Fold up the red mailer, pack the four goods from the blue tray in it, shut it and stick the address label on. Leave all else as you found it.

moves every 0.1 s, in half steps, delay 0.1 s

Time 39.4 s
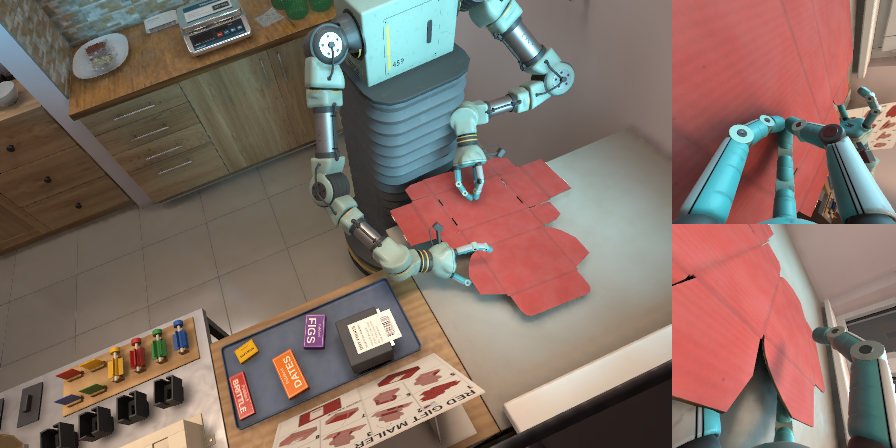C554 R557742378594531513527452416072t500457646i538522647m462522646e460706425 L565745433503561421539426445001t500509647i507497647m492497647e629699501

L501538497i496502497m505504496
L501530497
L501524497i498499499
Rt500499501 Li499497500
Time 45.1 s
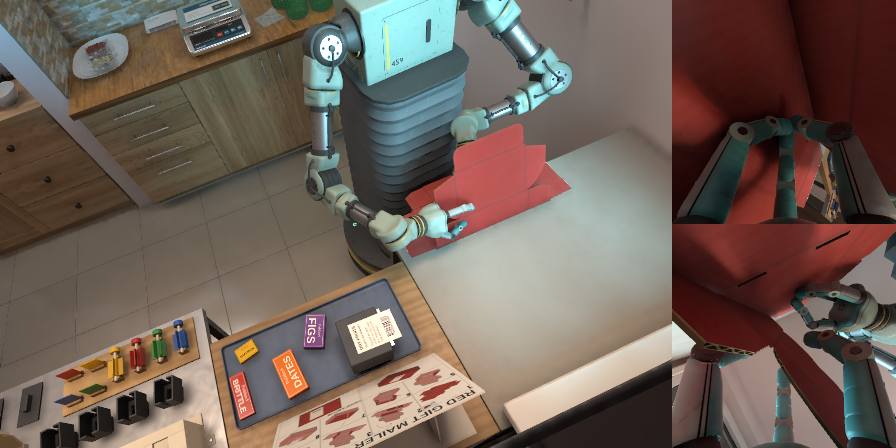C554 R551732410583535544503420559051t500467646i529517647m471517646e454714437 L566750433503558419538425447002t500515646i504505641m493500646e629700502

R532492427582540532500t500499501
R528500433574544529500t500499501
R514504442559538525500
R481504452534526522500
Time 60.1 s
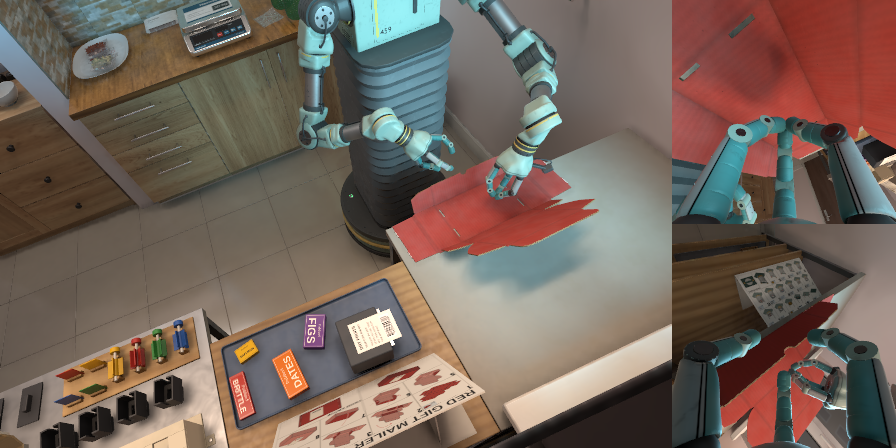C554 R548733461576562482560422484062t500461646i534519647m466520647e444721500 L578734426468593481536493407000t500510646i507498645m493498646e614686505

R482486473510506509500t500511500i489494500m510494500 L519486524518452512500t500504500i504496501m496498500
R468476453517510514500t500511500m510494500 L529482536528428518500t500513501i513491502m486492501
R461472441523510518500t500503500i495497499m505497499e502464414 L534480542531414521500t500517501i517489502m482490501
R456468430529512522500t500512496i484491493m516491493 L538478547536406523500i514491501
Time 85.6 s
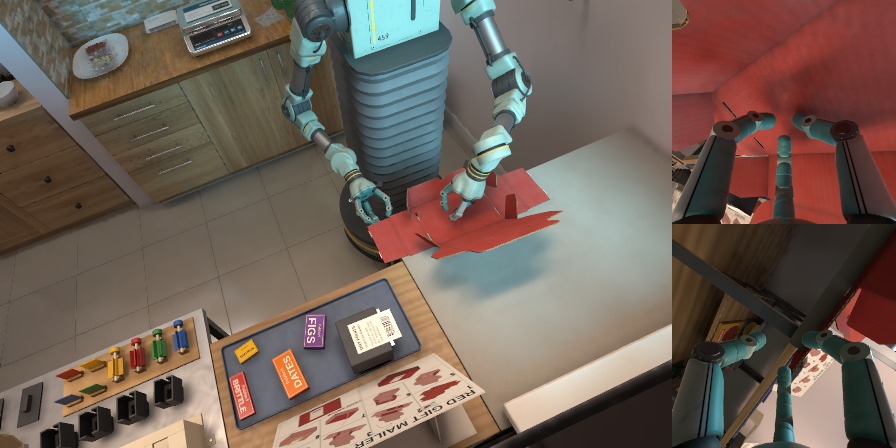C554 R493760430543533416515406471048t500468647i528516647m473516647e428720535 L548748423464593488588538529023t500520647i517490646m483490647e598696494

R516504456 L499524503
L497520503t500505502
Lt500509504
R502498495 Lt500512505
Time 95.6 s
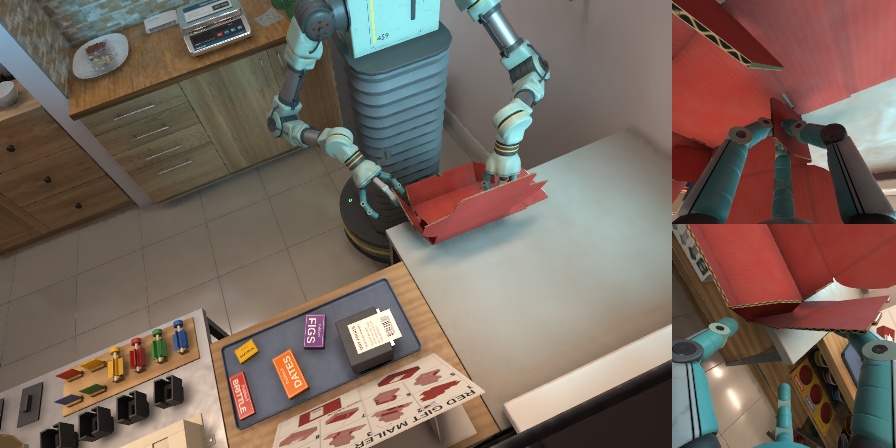C554 R503738432558559443444478420116t500434647i557534647m444533647e418716512 L580740426494595468594516530000t500508645i505495646m496496645e614697507

R524484511e502498471 L478510494504462509500
R521486508499494503500 L473514494504452509500
R516492506497498503500i501499500 L476522495503458507500
R513492505t500501500 L482532499502470506500
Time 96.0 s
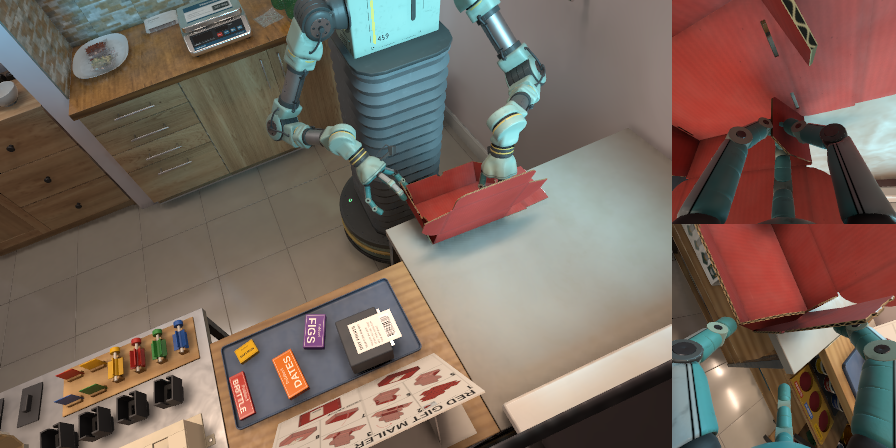C554 R507736433560560447449478417118t500434647i559534646m443533647e418716507 L577741425497595468586518547000t500508644i505495646m496495645e611698505

R512494503495500504500i500498500 L490540502
R512494503495500504500t500502500i498498500m501499500 L494544502502494504500t500478486
R514494503492500506500t500506501i492495502m507496501 L499534503
R515494500491500508500t500513501i483490502m516491501 L502534504t500478486
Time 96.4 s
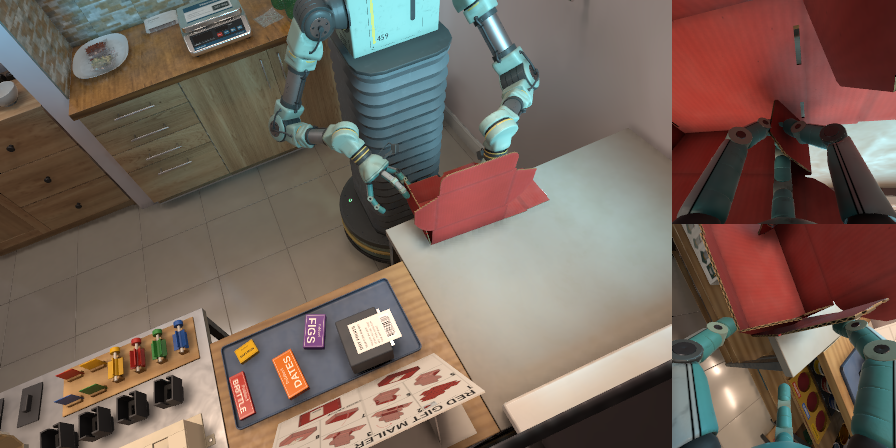C554 R508735434559560446449475417116t500434647i558534646m443533647e420717507 L575743425499595468579520558000t500507644i505494646m496495645e607700505

R517494499487500510500t500520500i474483500m526485499
R516494497486500513500t500522499i472482497m527484497
R514494498486500513500t500511499i487490498m513492498
R514492496486502513500t500505499i492493497m508495497
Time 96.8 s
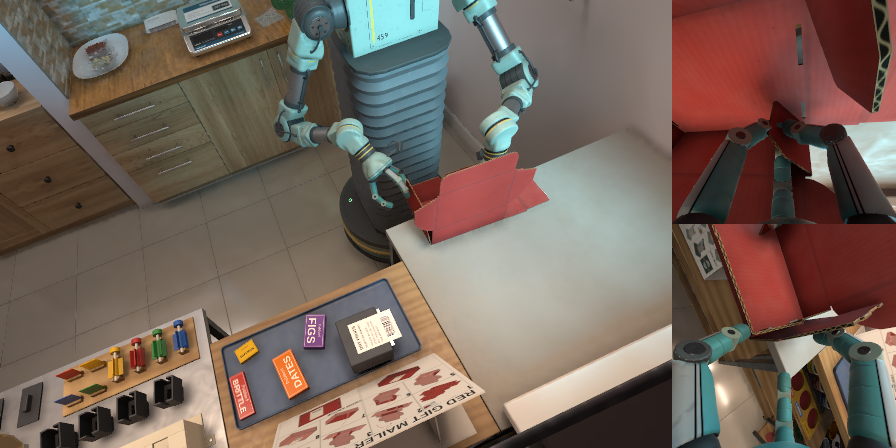C554 R510734434556560442450468419068t500453647i533522647m467519647e424719508 L575744425499594467579521558000t500506643i504493646m495494645e607700505

R514492498485502511500t500497500i503500500m497502500
R516492497485500511500t500501500i506501501m494504501
R517494499484500513500t500492500i518508502m483510502
R517494499482500514500t500501500i512504501m491505501
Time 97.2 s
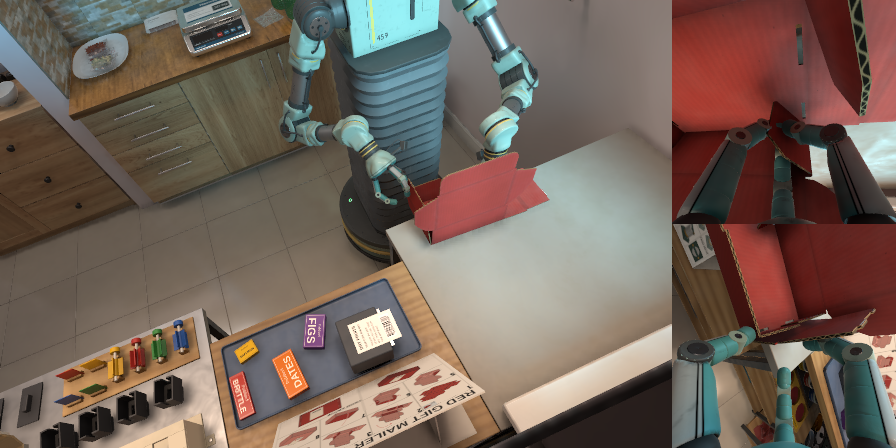C554 R512733434552558437452459422059t500455647i527518645m470517646e428721510 L575744424499594467579521558000t500506643i504493646m495494645e607701505

R519494498479500518500t500492500i519508500m488507500
R520494500478500520500t500498500i513504500m496502500
R522494499476500521500t500493500i516505500m495503500
R522496501477498523500t500498500i511501500m499500500
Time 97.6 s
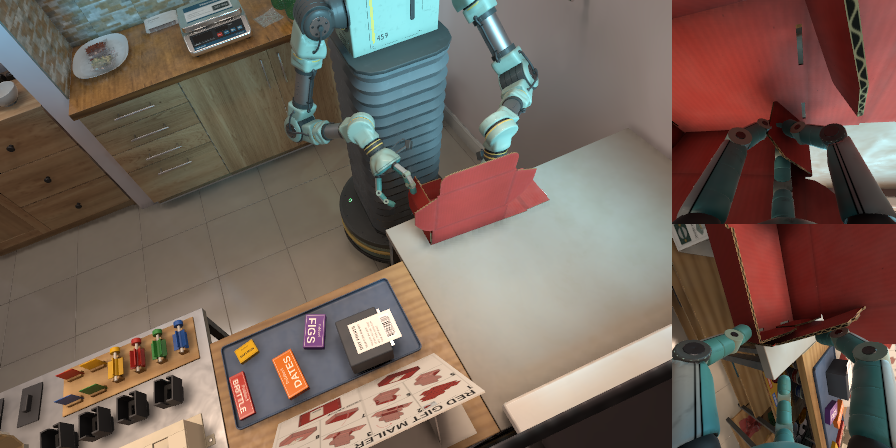C554 R514733433547556432456447427084t500449647i541527646m457525647e433723512 L575744424499594467579521558000t500506643i504493646m495494645e607700505

R522498501477492523500t500499500i508499500
R522500499480486524500t500505500i496494500m506496500
R521504498483476525500t500507500i491492500m508495499
R520508496485468526500e464482443
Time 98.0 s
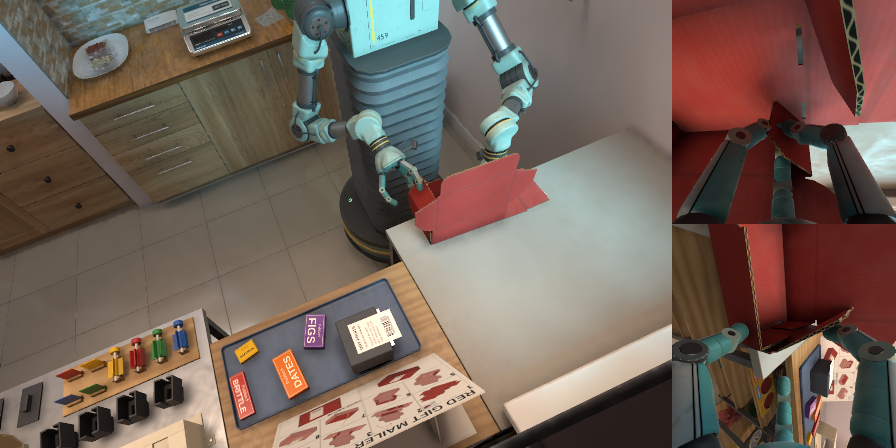C554 R516732433542553426465435433089t500448647i546530646m457524647e437724512 L575744425499594467579521558000t500506643i504493646m495494645e607700505

R515512495490458526500t500507499i492491499m506497499
R514514492493450525500t500507499i493491499m506497499
R510518489501438523500t500507499i494491499m506497499
R506522484510430522500t500506500i494491500m505497500
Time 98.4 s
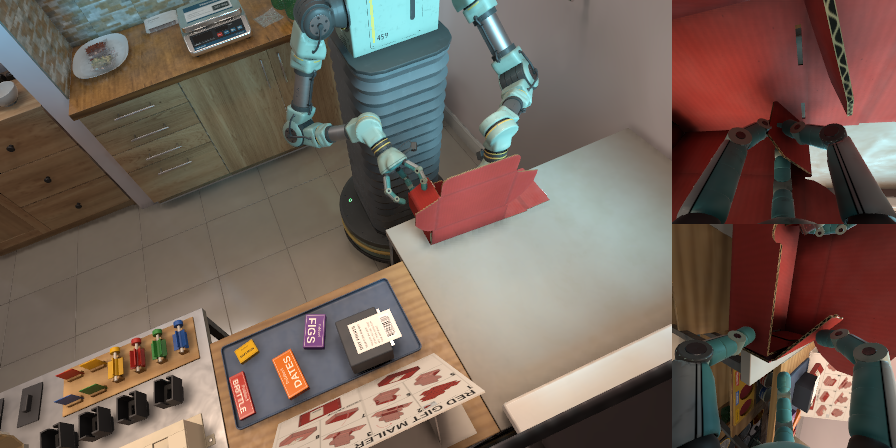C554 R520733433549553431487427433070t500456646i537527646m466520646e430721503 L575744425499594467579521558000t500506643i504493646m495494645e607701505

R503522481519426524500t500505500i495491500m504498500
R498518479525430526500t500505500i495492500m504498500
R495512483520450522500t500505500i495492499m504498500
Rt500505500m504498500
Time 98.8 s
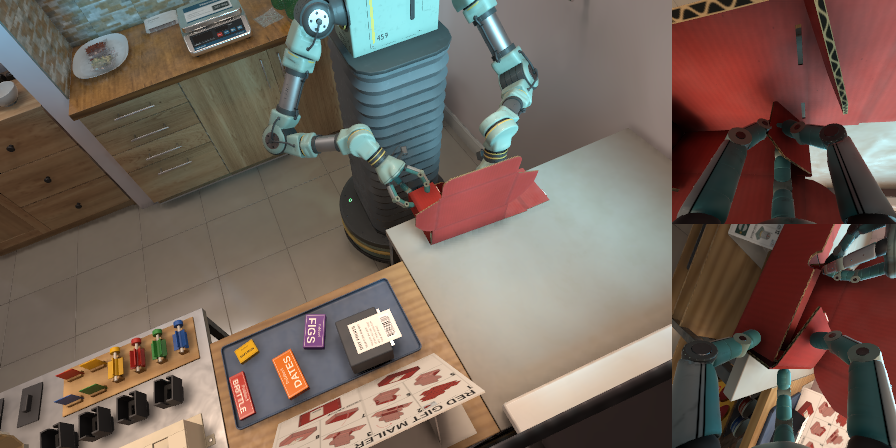C554 R522736432564564457521432430059t500462646i532523646m471517645e419707481 L575744424499594467579521558000t500506643i504493646m495494645e607701505

Rt500504500i497493499m503499500
Rt500502500i498494500m501500500
Rt500501500i499495500m500501500
Ri500496500
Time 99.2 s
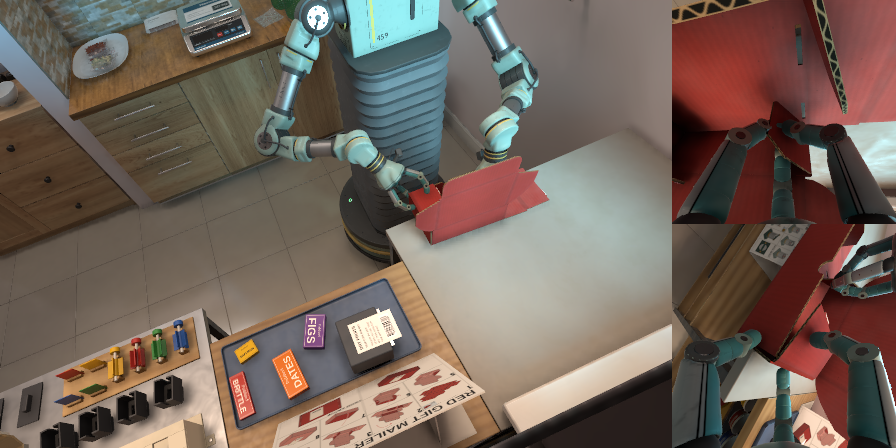C554 R521736431565569468532437430058t500462646i532523646m471516646e417700473 L575744425499594467579521558000t500506643i504493646m495494645e607701505

R499504494502496506500m499502501
R500506489515482515500t500499500i501497500m497503501
R498506481532466528500t500497500i503498500m495504501
R497508477545454537500t500494500i506500500m492505500
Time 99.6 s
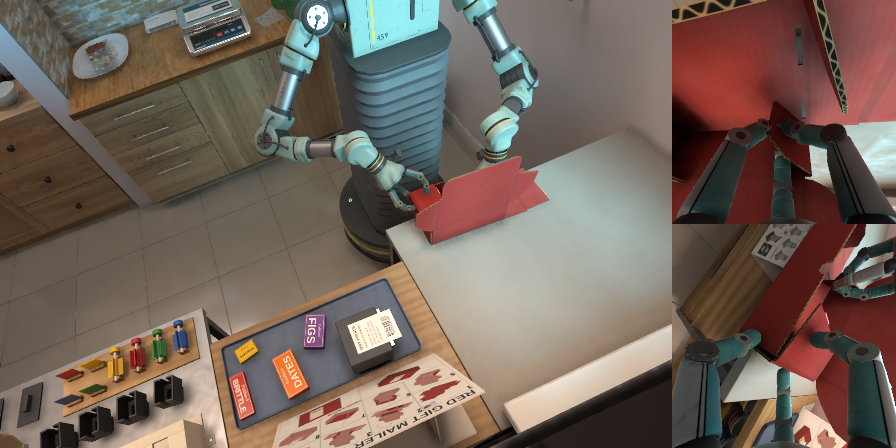C554 R521736431565571471535439429060t500461647i532523646m470517646e417699471 L575744424499594467579521558000t500506643i504493646m495494645e607701505

R498504475551450541500t500497500i504498500m494503500
R499502478544458540500t500498500i502497500
R502500484531468537500t500503500i501498500m501499500
R504502489516480532500t500506499i492494499m509495498
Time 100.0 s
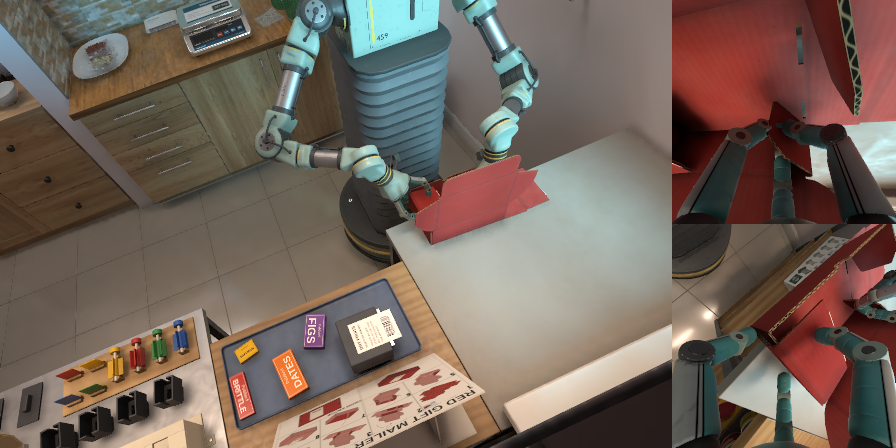C554 R520738428553585503561465429073t500456647i540524646m463521647e425687454 L575744424499594467579521558000t500506643i504493646m495494645e607700505

R505506491505490531500t500506499
R506508493498496529500m506497499
R504510494493498529500
R504510494492500527500
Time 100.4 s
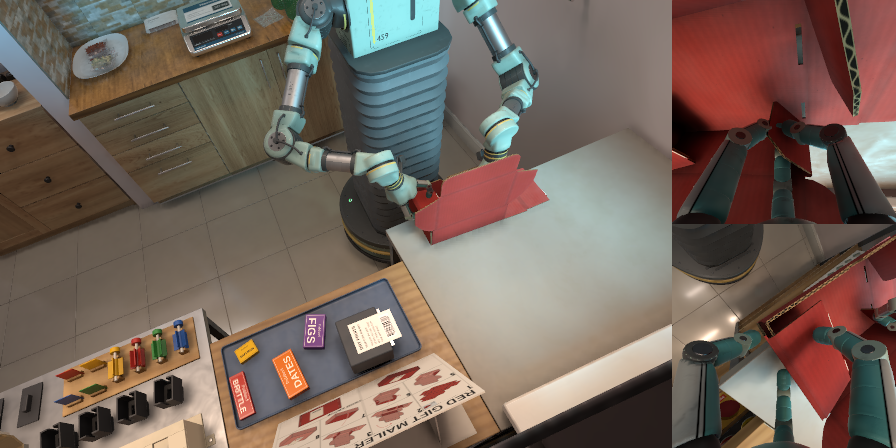C554 R520738427538591513571479433062t500462646i539522646m470517645e433682447 L575744424499594467579521558000t500506643i504493646m495494645e607701505

R505512496490500528500
R503512497487502525500
R504516498482502523500
R502518499473504518500
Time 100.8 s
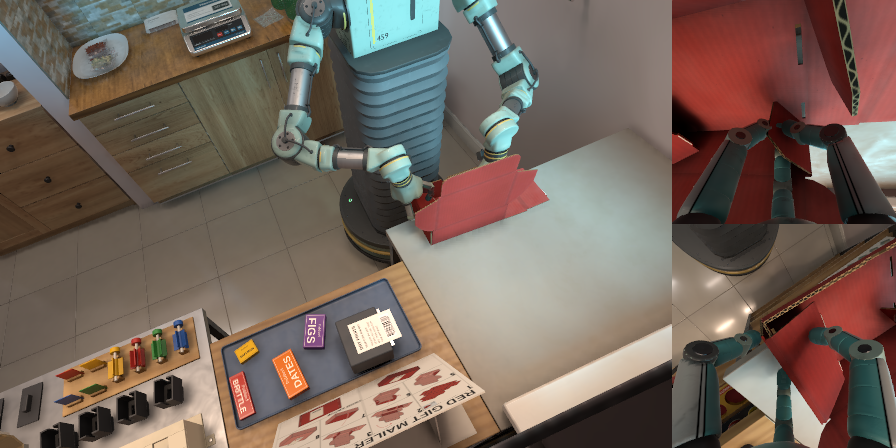C554 R521740427525596508574486434059t500463646i536518645m471517645e440680443 L575744424499594467579521558000t500506643i504493646m495494645e607701505

R500522500468504516500
R499524503464506513500
R499526503464504513500t500505500i493498500m504497500
R502526504464504512500i494497500
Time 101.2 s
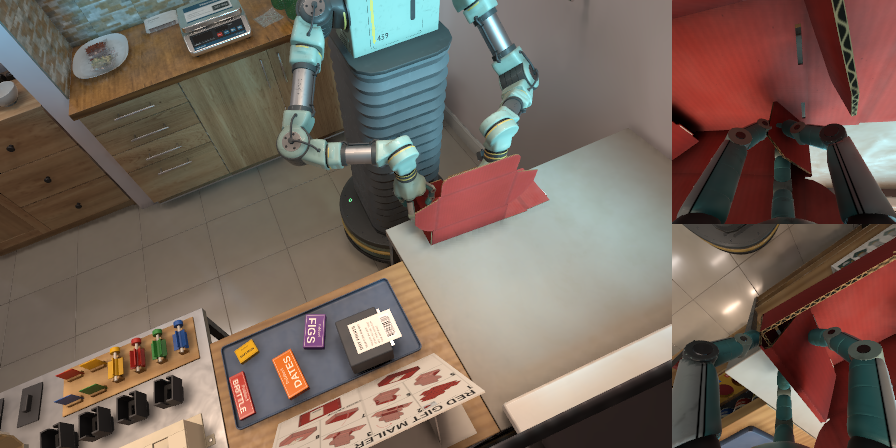C554 R521743426517598494574483435058t500463646i534519645m471517645e442681443 L575744424498594467579521558000t500506643i504493646m495494645e607701505

R502524504464504512500
R498518501474504509500
R495514498
R492510497493502503500
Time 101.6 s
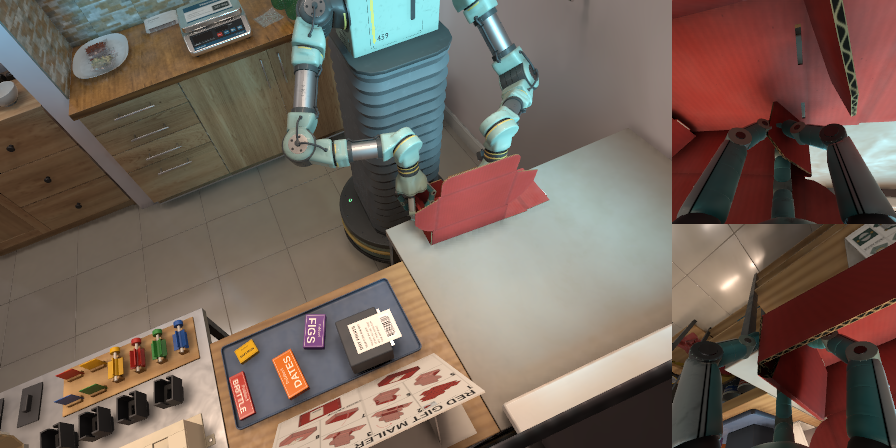C554 R521746426511596476574476438049t500467646i531518645m475514645e445684444 L575744424498594467579521558000t500505643i504493646m495494645e607701505

R492508497
R492506497
hold
R495502498
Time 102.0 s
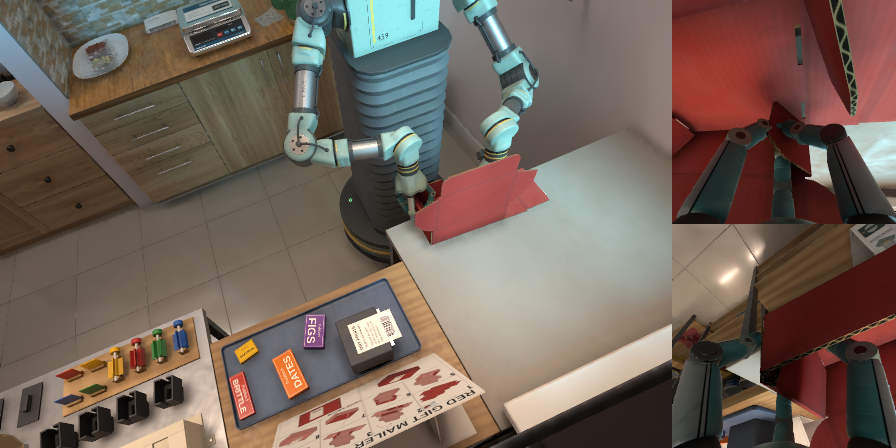C554 R521746426511596472574474438049t500467646i531518645m475514645e445685445 L575744424498594467579521558000t500505643i504493646m495494645e607701505

hold
R495500498
R497500497
R497498497
R497498499
R497498499
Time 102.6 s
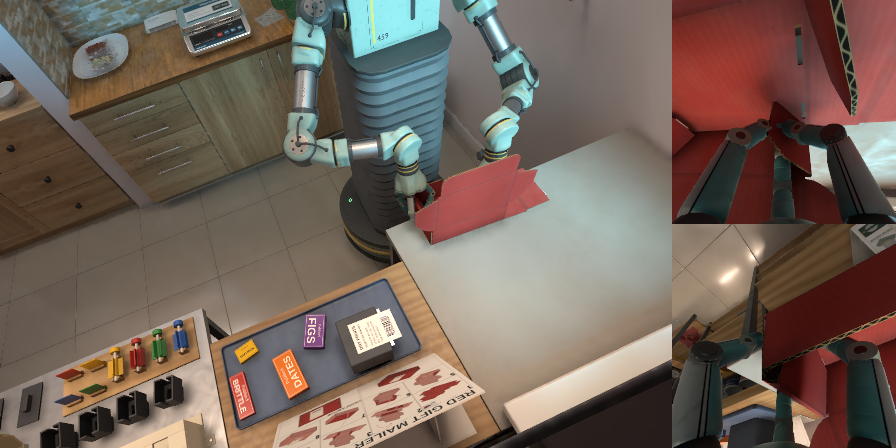C554 R520746426510596472574474438050t500467646i532519646m475514645e444684445 L575744424498594467579521558000t500505643i504493646m495494645e607701505

R497498499
R497496499t500504499i492495499m504498499
hold
R497496499
R497496499t500502500i492495498m502499500
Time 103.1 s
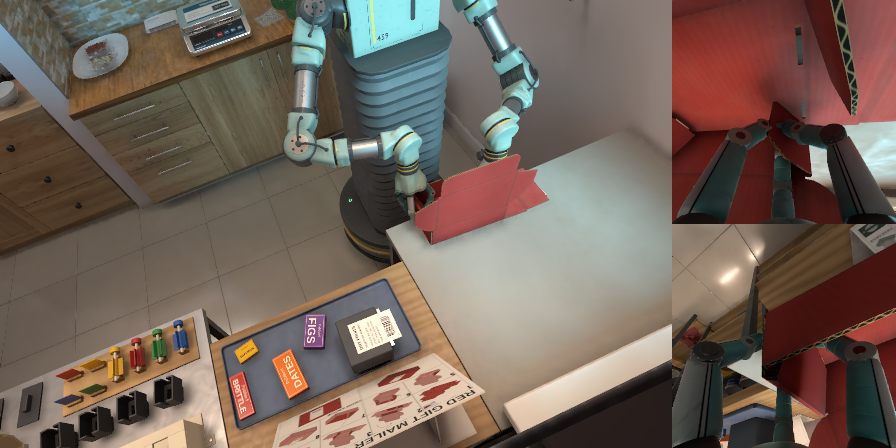C554 R520746426510596472574474438046t500470645i532518646m477513645e445684444 L575744424498594467579521558000t500505643i504493646m495494645e607701505

R497494499t500502500i492495498m502499500
Ri492495498
Rt500502500i491495498m502499500
Rt500502500
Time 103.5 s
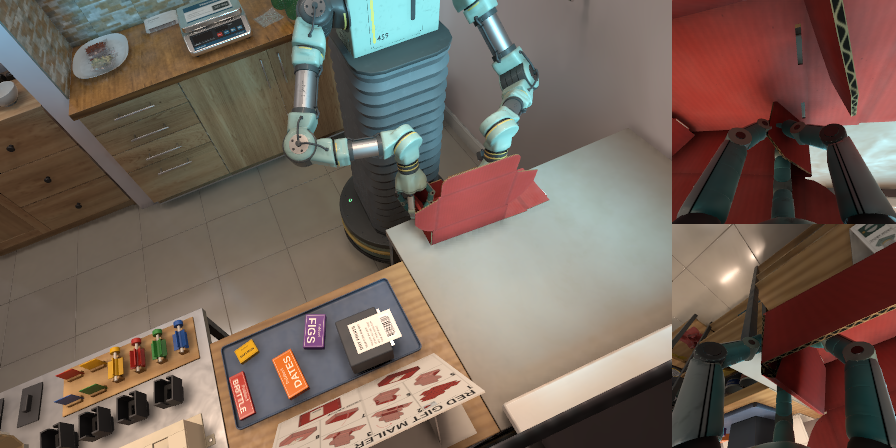C554 R520745426510596472574474438042t500473645i530518646m480512644e445684444 L575744424498594467579521558000t500505643i504493646m495494645e607701505

Ri491495498m502499500
hold
hold
R499498498
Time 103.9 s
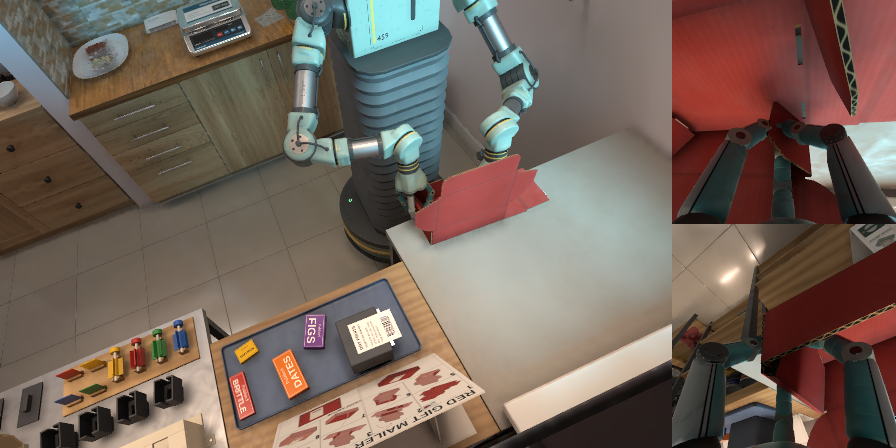C554 R520745426510596472574474438038t500474645i529517646m481511644e445684444 L575744424498594467579521558000t500505643i504493646m495494645e607701505

hold
R499496498
R499496498t500502500i491495498m502499500
R500496500
R502496499
Rt500496502i496498500m495504502
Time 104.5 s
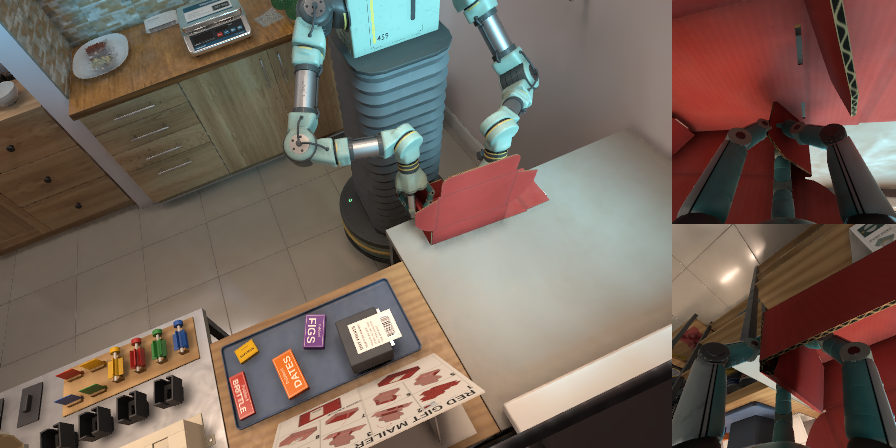C554 R521744426510596472574475438036t500476645i528516647m481510645e445683444 L575744424498594467579521558000t500505643i504493646m495494645e607701505

R502496499t500491502i500501500m490508502
R502496499i501501500m488509502
R503496501i499500499m493505500
Rt500493500i504502499m494504500
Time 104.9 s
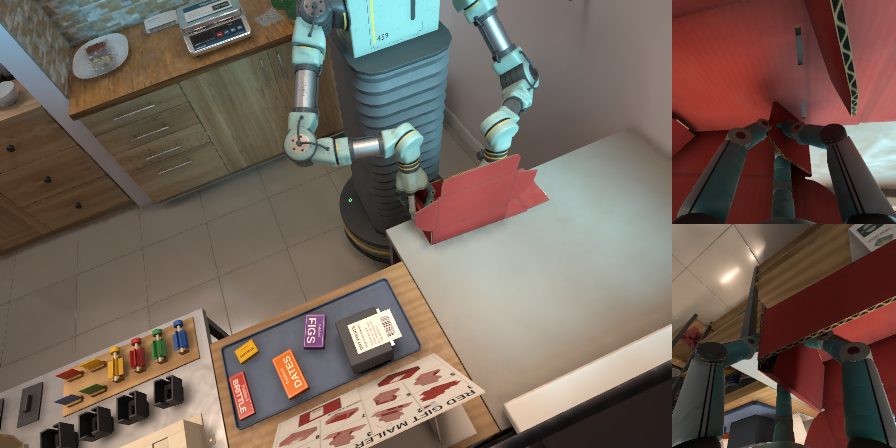C554 R521744426510596472574474438048t500469647i529517647m473516647e445683444 L575744424498594467579521558000t500505643i504493646m495494645e607701505

R503496501t500496500i502502499m498501499
R502494499i502501499
R502490499t500501500i499500500m501499500
R500486500i499499500
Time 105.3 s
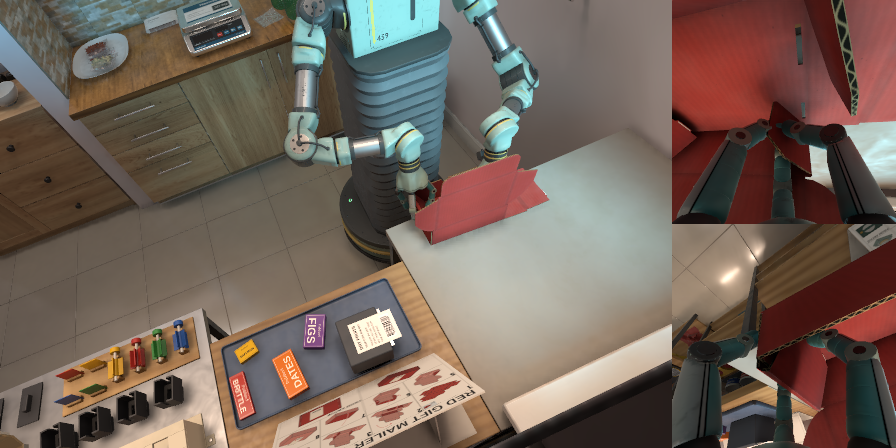C554 R521743426510596472574475438058t500464647i532519646m468518646e446683444 L575744424498594467579521558000t500505643i504493646m495494645e607701505

R499484498t500502500i501500500m502499500
R499484498t500504499i495497499m505497499
R499486498t500505498i492495498m507496498
R500486500t500506498i491495498m506496498
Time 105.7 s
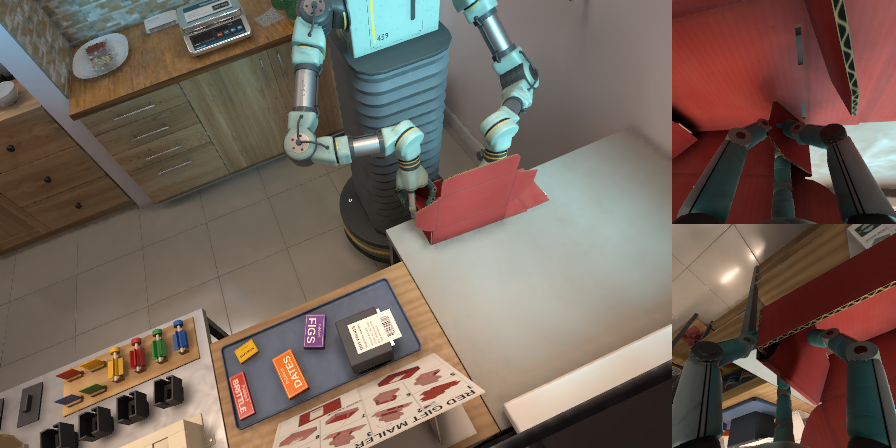C554 R521741426510596472574474438055t500466646i533519646m470517646e446682443 L575744424498594467579521558000t500505643i504493646m495494645e607701505

R498486501m505497499
R498484501t500503500i494497499
R497484499t500503500i495497499m503499499
R499484498m503499499
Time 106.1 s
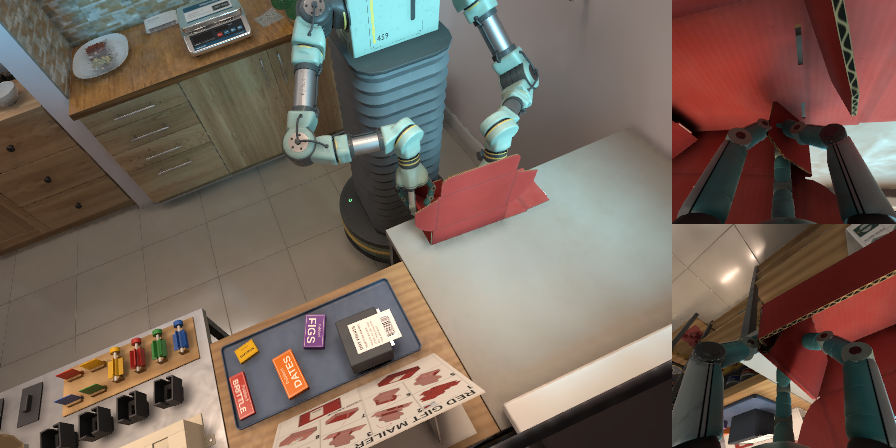C554 R521739426510596472574474438042t500472645i526516645m476513645e445681442 L575744424498594467579521558000t500505643i504493646m495494645e607701505

R499484498
Rm502500500
Rt500496502i502501502m496503503
Rm495504503
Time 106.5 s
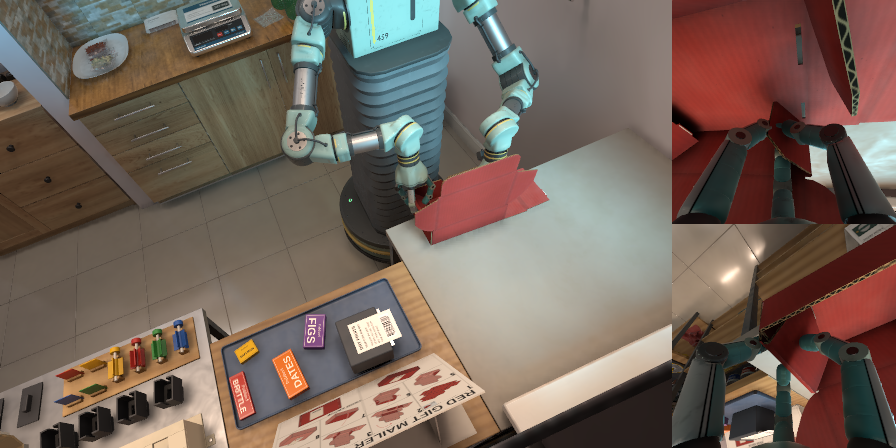C554 R521737426510596472574474438037t500474645i524514645m478512644e445679442 L575744424498594467579521558000t500505643i504493646m495494645e607701505

Ri503501502m497503502
Rt500503499i496497499m504498498
R500500500t500506498i493496497m508495497
R499502498
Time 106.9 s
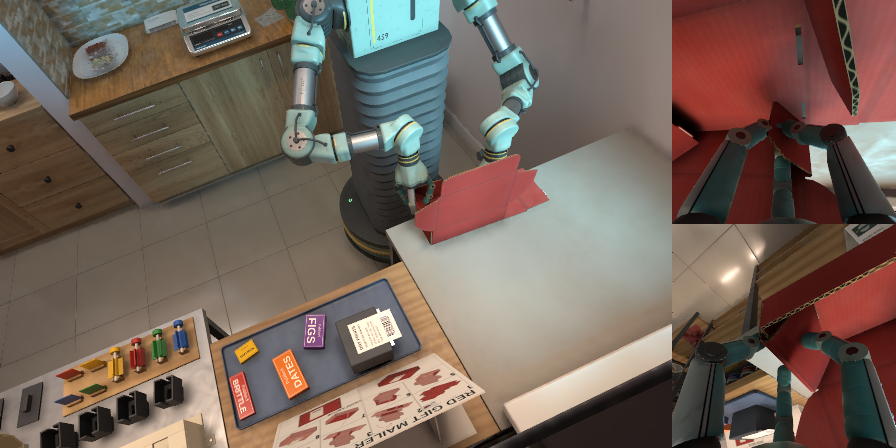C554 R521737426510596472574474438044t500471646i526516647m475515647e445679441 L575744424498594467579521558000t500505643i504493646m495494645e607701505

hold
Ri496497499
hold
hold
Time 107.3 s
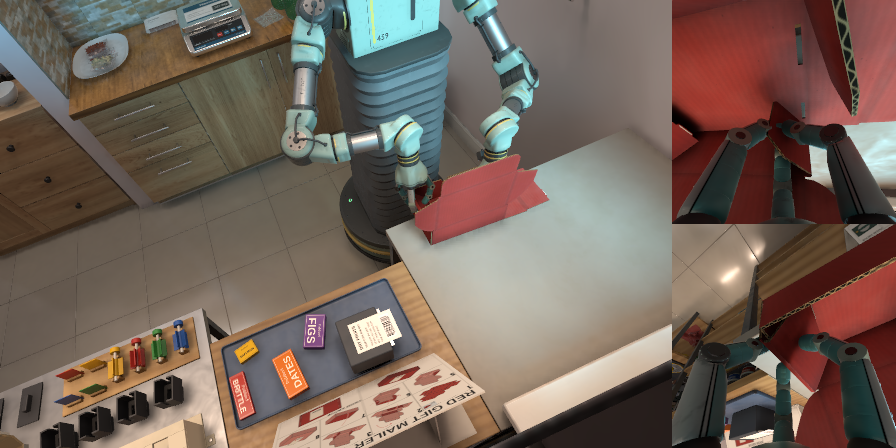C554 R521737426510596472574474438034t500476645i524514645m479511645e445679442 L575744424498594467579521558000t500505643i504493646m495494645e607701505

hold
hold
R498502501
hold
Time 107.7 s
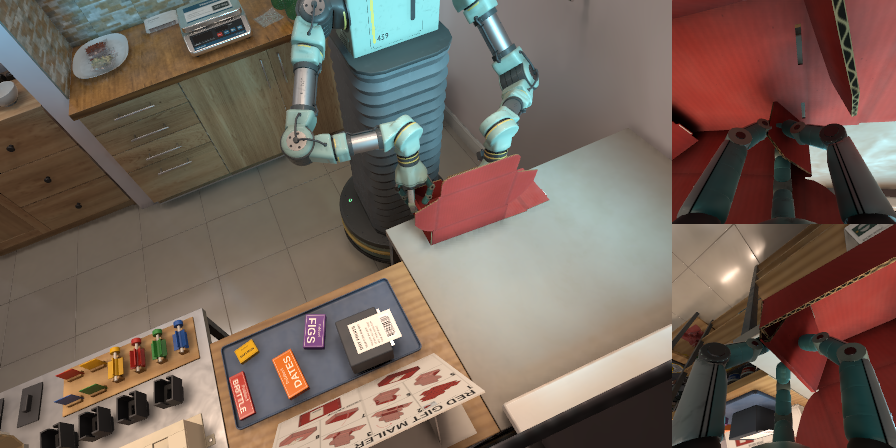C554 R521737426510596472574474438033t500476645i523514646m480511645e445679442 L575744424498594467579521558000t500505643i504493646m495494645e607701505

hold
hold
hold
hold
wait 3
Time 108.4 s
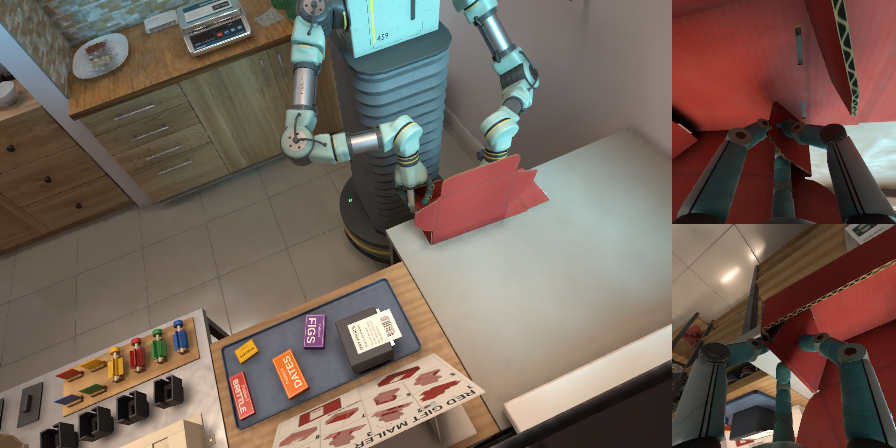C554 R520737426510596472574474438033t500476645i523514646m481510644e445679442 L575744424498594467579521558000t500505643i504493646m495494645e607701505

hold
hold
hold
hold
hold
hold
hold
hold
hold
hold
hold
hold
hold
hold
hold
hold
hold
hold
hold
hold
hold
hold
hold
hold
hold
hold
hold
hold
hold
hold
hold
hold
hold
hold
hold
hold
hold
hold
hold
R499500498
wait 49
R499504498
R499508498
R499512498
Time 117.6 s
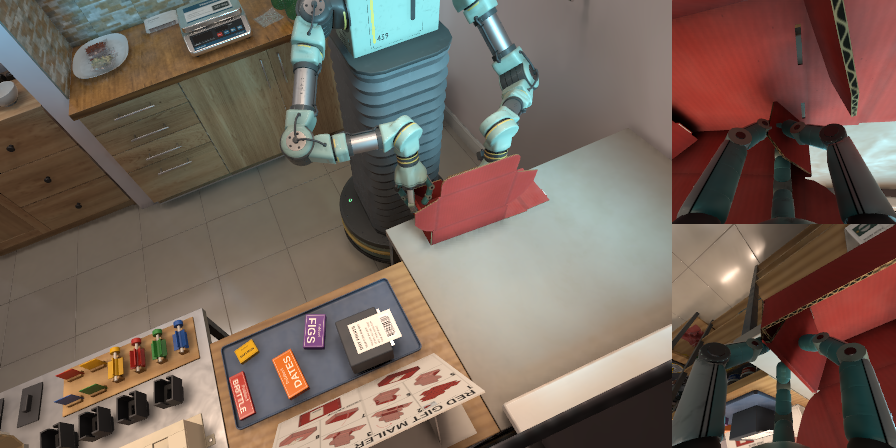C554 R520737426510596472574474438033t500476645i523514645m481510644e444679442 L575744424498594467579521558000t500505643i504493646m495494645e607701505

R497512499
R497514499
R497514499
R497516499
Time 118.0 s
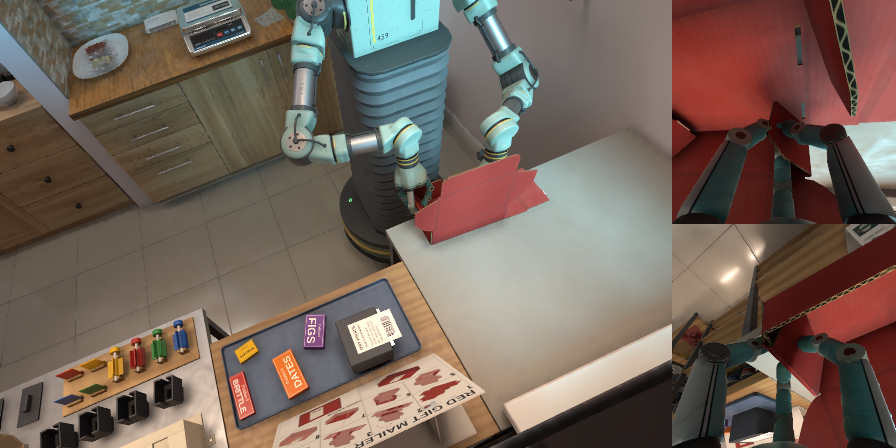C554 R520739426510596472574474438031t500476645i522514645m481510644e444680442 L575744424498594467579521558000t500505643i504493646m495494645e607701505

R497516499
R497516499
R497516497
R497516497
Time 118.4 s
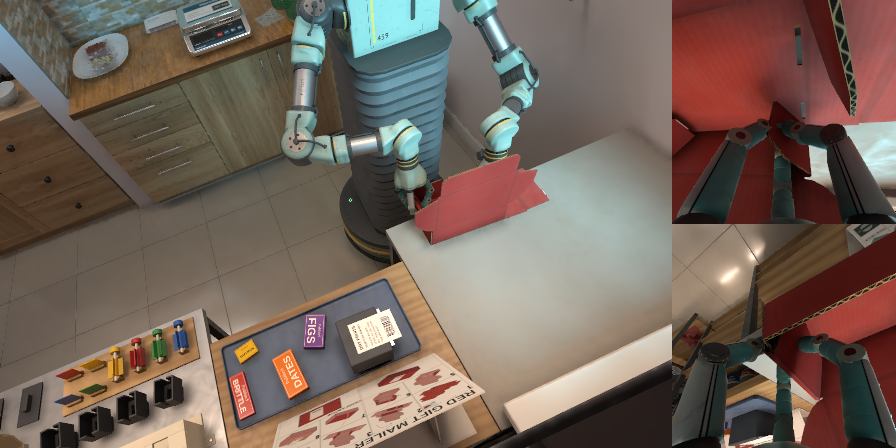C554 R520740426510596472574474438031t500476645i522514645m482510644e444681443 L575744424498594467579521558000t500505643i504493646m495494645e607701505

R497518497
R497518499
R497518499
R497518499t500501500i496495499m502499499
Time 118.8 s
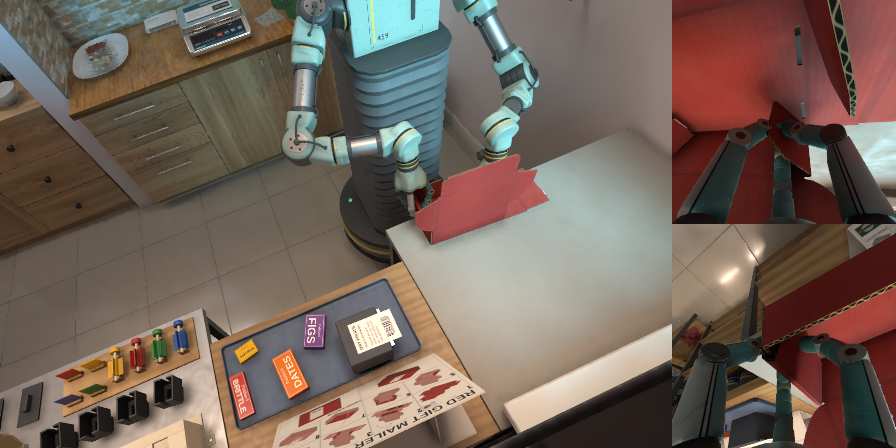C554 R520742426511596472574474438032t500476645i522515645m482510644e444682443 L575744424498594467579521558000t500505643i504493646m495494645e607701505

R497518497t500502500i495495499m503499499
R497518497t500503499i494494498m504498498
R495520498t500503499i493493498m504498499
R495520498i492493497m505498498
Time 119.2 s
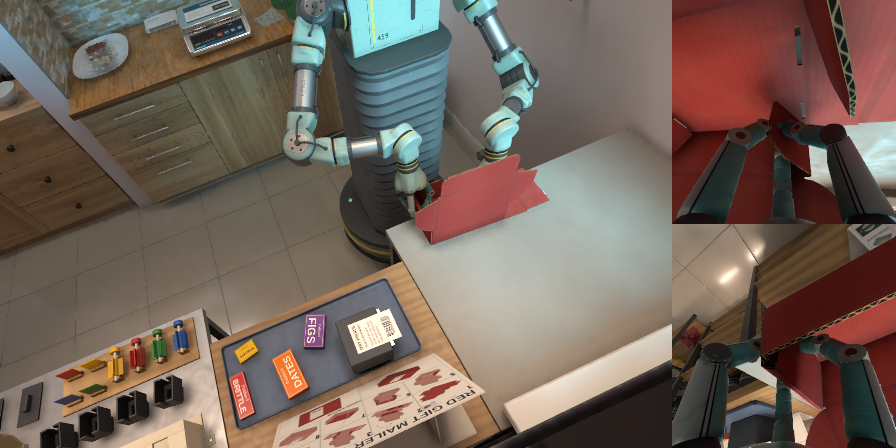C554 R520744426511595472574474438028t500479644i521515644m483509643e444683444 L575744424498594467579521558000t500505643i504493646m495494645e607701505

R495520498t500503499i492493497m505498498
R495518498t500503499i491492497m506498498
Ri491492497m506498497
Rt500503498i490491497m507498497
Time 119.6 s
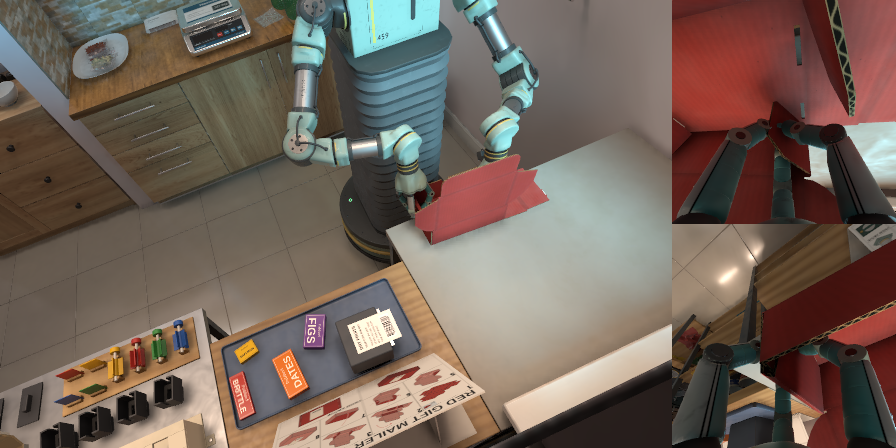C554 R521745426511595472574473438024t500481643i520515643m485507642e444684444 L575744425498594467579521558000t500505643i504493646m495494645e607701505

Rt500503498i489490496m508498496
Rt500504498i488490496m508498497
Ri487489495m509498496
Rt500505498m510498496
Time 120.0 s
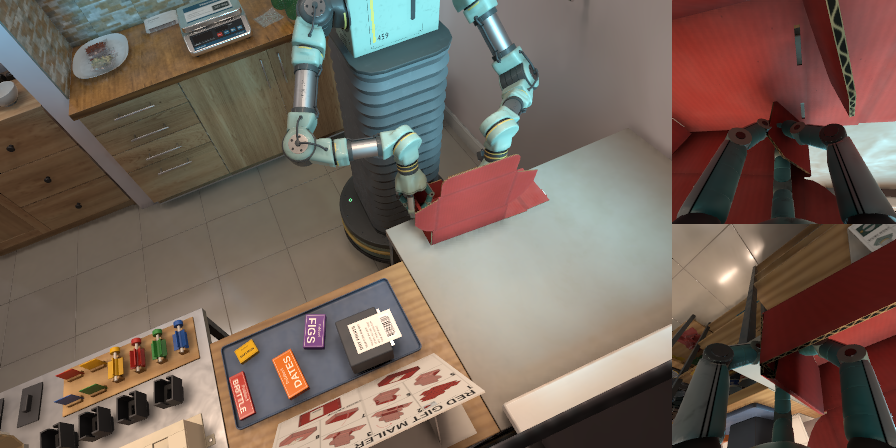C554 R521745426511595472574473438022t500482642i519514642m486506642e444684445 L575744424498594467579521558000t500505643i504493646m495494645e607701505

Rt500505498i486488494m511498495
Rt500506498i485488494m511497495
Rt500503499i488490496m508500497
Rt500501500i491491497m505501498
Rt500499500i493492498m503503499
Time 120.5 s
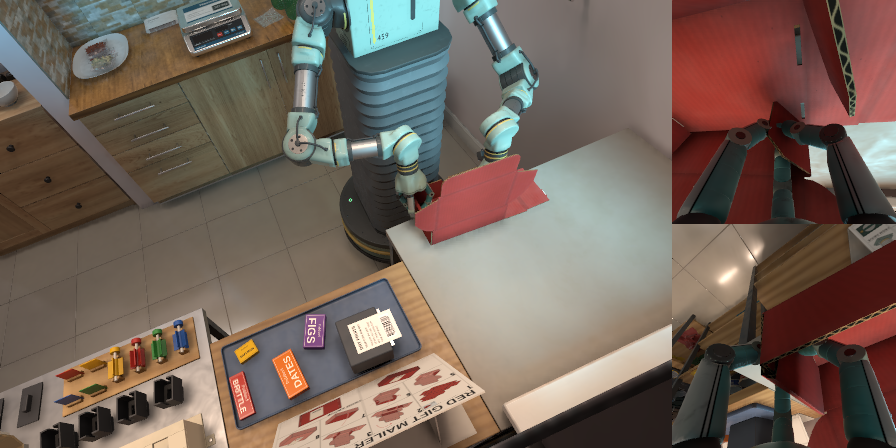C554 R520745426511595472574473438021t500483642i519514642m487505641e444684445 L575744424498594467579521558000t500505643i504493646m495494645e607701505

Rt500497501i495493499m502504500
Rt500497501i496494499m501505501
R495512498
R497516499t500499500i495493499
R502520499t500504498i491491497m506499498
R500520500t500512494i481485490m516493491
